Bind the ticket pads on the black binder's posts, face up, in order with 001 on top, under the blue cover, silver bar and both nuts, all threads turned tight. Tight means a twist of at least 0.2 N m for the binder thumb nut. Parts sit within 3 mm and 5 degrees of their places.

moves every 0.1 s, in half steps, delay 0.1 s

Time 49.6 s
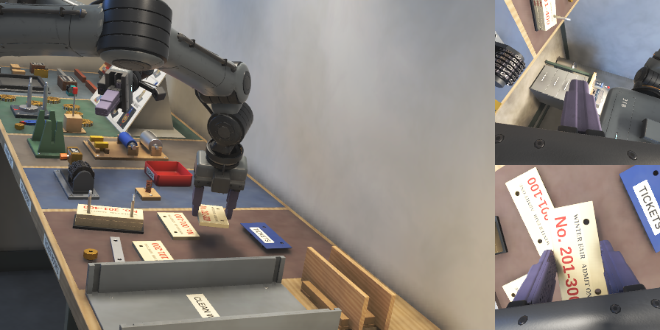C516 R498625601497594534600500508055e463534518 L433597653482534408493406467000e367546731

R422466509488534496500
R420472511490536494500
R418482513492536494500
R414496511492536494500
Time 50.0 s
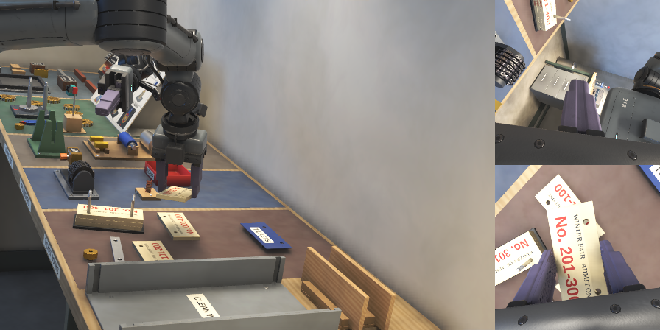C516 R480618603510596525598495481055e462528516 L433597653482534408493406466000e367546731

R414502511492536492500
R416502511494536492500
R420504511496536490500
R428506509496536490500e501472594
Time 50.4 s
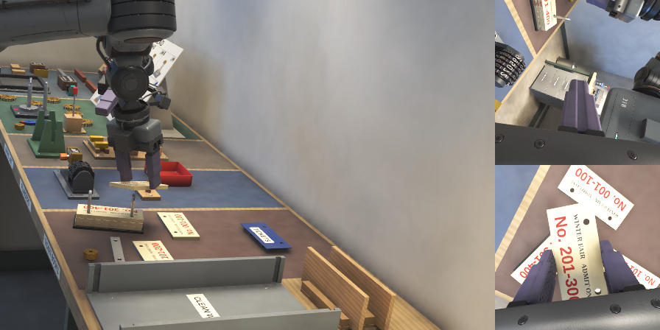C516 R461618606522596516589487456055e463525526 L433597653482534408493406466000e367546731

R446508507496536490500e491460600
R470508502498536488500e479450596
R488506498500536486500e473452586
R496502498502538488500e475468570
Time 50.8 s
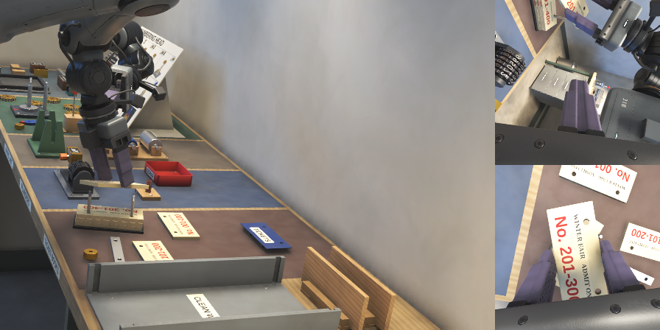C516 R451620607534594507572479434055e461517548 L433597653482534408493406466000e367546731

R498502498512552494500e479472546
R500500498524564500500
R502498500526562502500e498498502
R500500500522554502500
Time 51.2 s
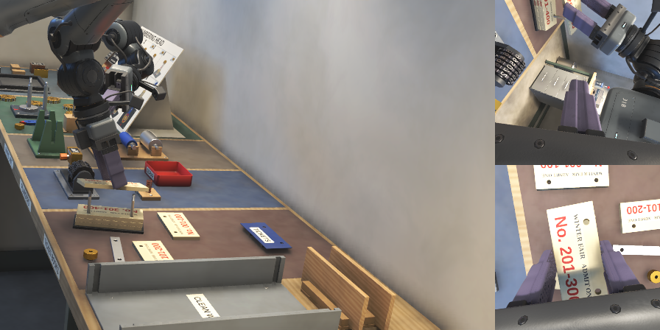C516 R451620606539592502538486409055e457512558 L433597653482534408493406466000e367546731

R500500502516536500500
R500500500508518500500
R500500498502508500500
R500500500
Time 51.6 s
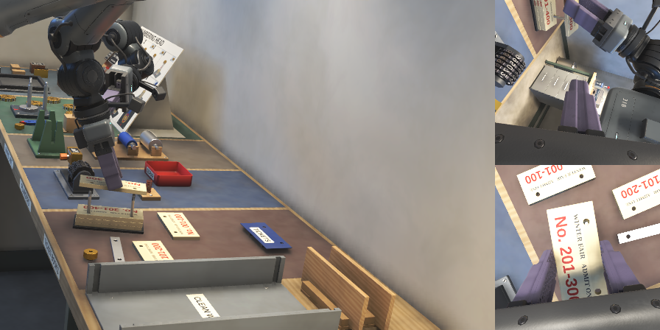C516 R451620606539592502515496401055e458512558 L433597653482534408493406466000e367546731

hold
hold
R500502500
R500504500
R500508500
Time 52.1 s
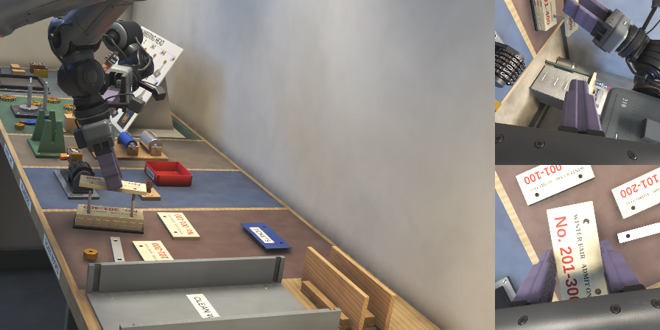C516 R451620607539592502515495401055e458512558 L433597653482534408493406466000e367546731

R500510500
R500512500
R500514502
R502520502
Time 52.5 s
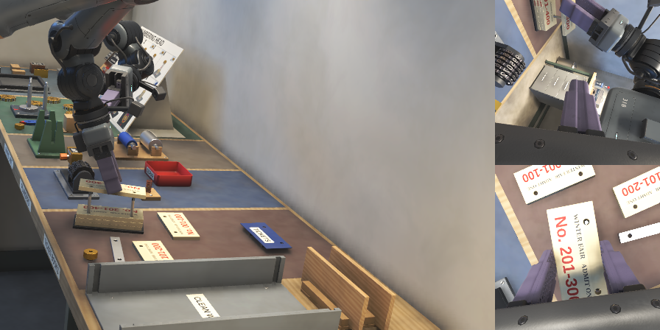C516 R451623607539592502515495401055e458514559 L433597653482534408493406466000e367546731

R500524500502500500500
R500528500504500498500
R500530500506500496500
R498528500506500494500
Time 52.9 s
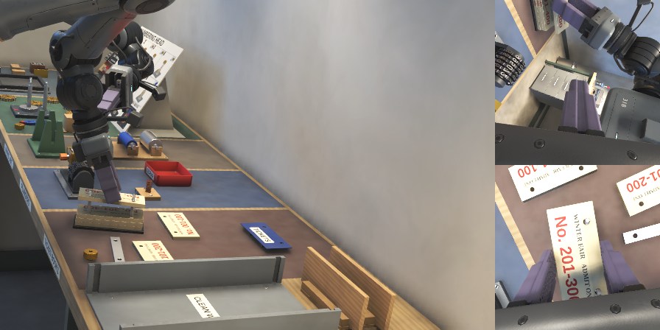C516 R451628607539592503515497401055e460518561 L433597653482534408493406466000e367546731

R498522500506500494500
R498516498
R500508498
hold
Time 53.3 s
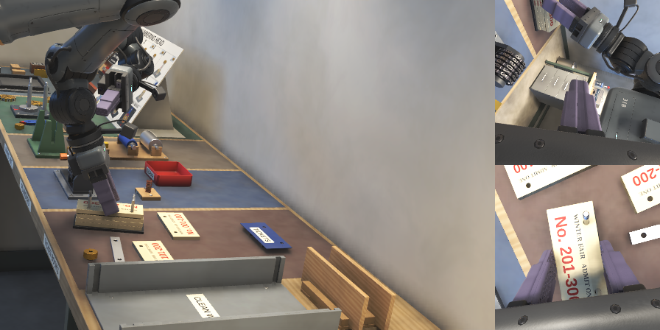C516 R451633606543590506515500401055e460522563 L433597653482534408493406466000e367546731

hold
R500500500500500500511
hold
hold
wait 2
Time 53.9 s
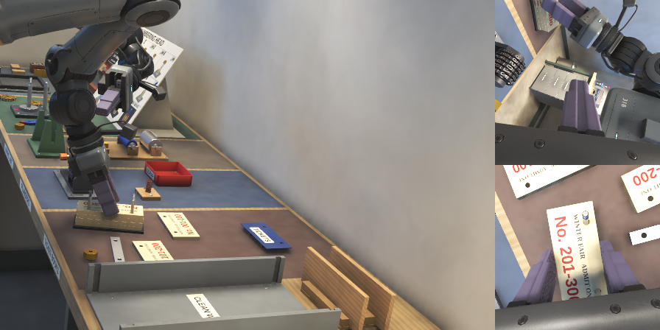C516 R451633606543590506515500401061e460523563 L433597653482534408493406466000e367546731

hold
R500498500
R500482500
R500462500e492466486
R506440496e488448470
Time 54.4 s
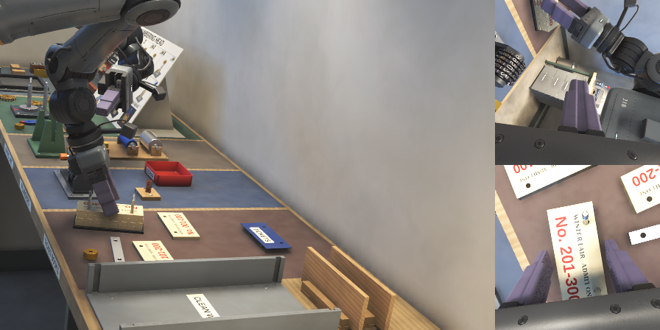C516 R451632606543590506515500401066e460521563 L433597653482534408493406466000e367546731

R514430486500502500500e489446450
R534452462498510504500e499466428
R551484439496520508500
R561498429494528510500
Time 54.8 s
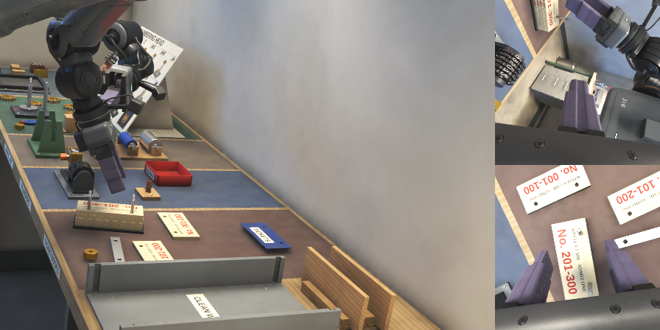C516 R455619602542591505511500401066e458512552 L433597654482534408493406466000e367546731

R561504427492534512500
R559514429490536510500
R555528431490536508500e506518466
R547542441490536506500
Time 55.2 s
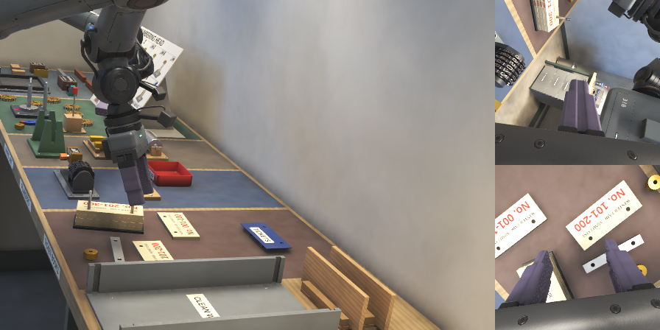C516 R470621585533594488484493402066e461515534 L433597653482534408493406466000e367546731

R539548452488534506500
R526540464488534504500
R516524474488536502500
R508512484486536502500
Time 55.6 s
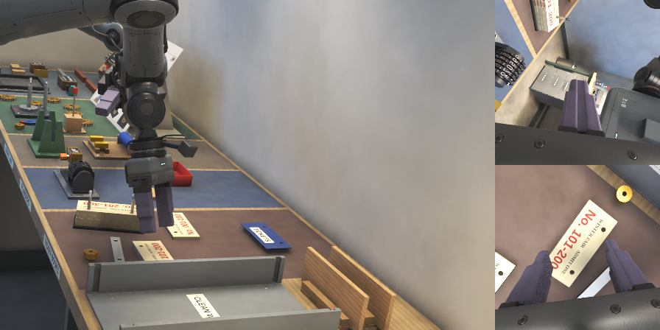C516 R477630575524594475462485409066e463521535 L433597653482534408493406466000e367546731

R502506492488536498500e501500550
R500502496498550486500e496488540
R500500498508564476500
R500500500512562474500
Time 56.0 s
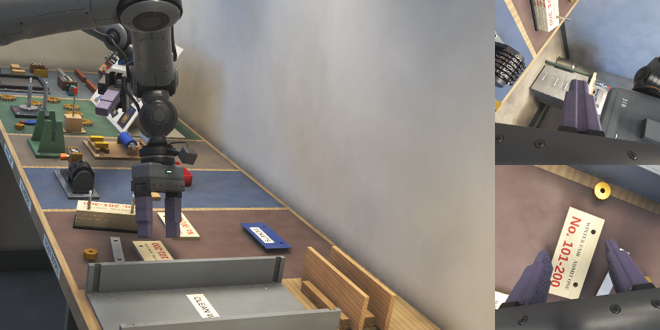C516 R478632573517591462434482427066e463521544 L433597654482534408493406466000e367546731

R500500500510554478500
R500500500506536486500
R500500500504518492500
hold
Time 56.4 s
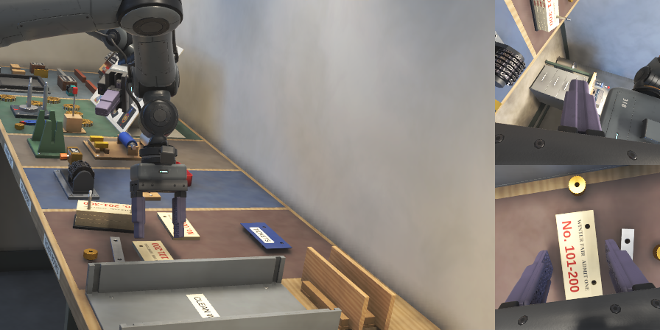C516 R478632573516591462409498458066e464524542 L433597653482534408493406466000e367546731

R500500500500502500500
hold
hold
R500518500e500506512
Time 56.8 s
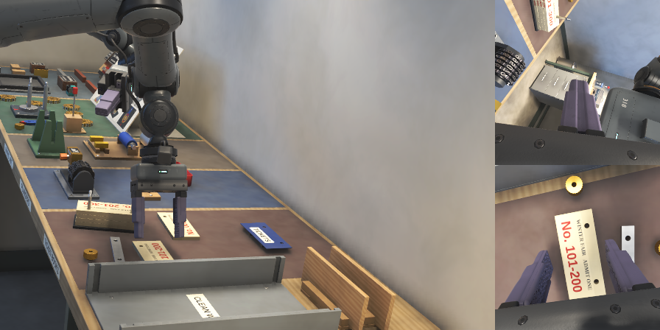C516 R478632573516591462408500462066e464524542 L433597653482534408493406466000e367546731

R498538500
R498540502
R500534500
R502522500
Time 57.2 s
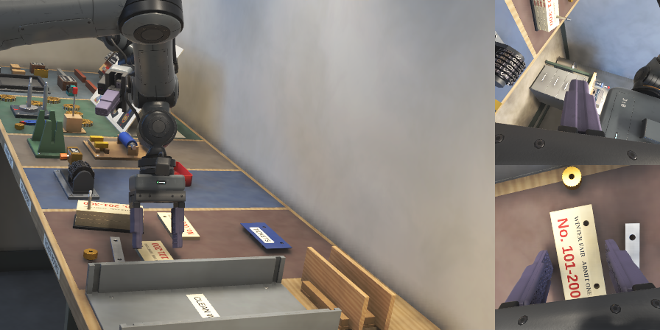C516 R478638573516591462408500461066e465527545 L433597653482534408493406466000e367546731

R500510500
hold
hold
R500500500
hold
